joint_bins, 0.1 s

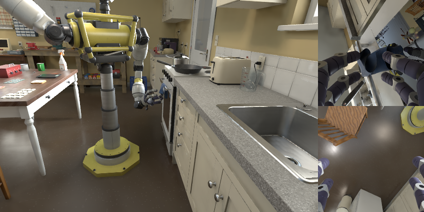R joints 19 137 -14 91 -45 98 80, 385 -813 1337, 0 0 -100, 0 100 0, 202, tips 29 -117 235, 29 116 235, -29 116 235, -29 -116 235. L joints -50 21 -19 89 34 97 -79, 152 476 669, 79 23 56, 10 86 -50, 53, tips 29 40 234, 29 -39 234, -29 -40 234, -29 40 234. Torso joints 604. Camera 1513 -587 1246, -73 57 -38, 61 79 3

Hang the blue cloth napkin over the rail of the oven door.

128 128 128 128 128 128 128 255 128 128 128 128 128 128 128 128 128 128 128 128 128 128 128 125 128 130 130 68 128 128 128 128 128 128 128 128 128 128 128 128 128
